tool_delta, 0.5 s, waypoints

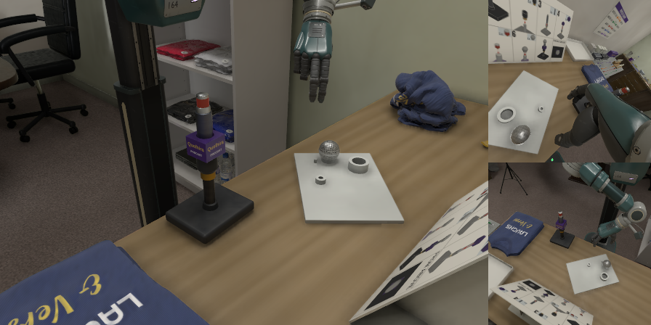R 157 300 823, -2 100 0, -19 0 -98, 78, tips 15 0 124, 24 93 126, 6 93 125, -10 41 65, -22 39 59. Camera 519, -1 51 86, 100 1 0

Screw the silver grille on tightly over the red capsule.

R548451619500502488501t500500500i500500500m500500500r500500500l500500500
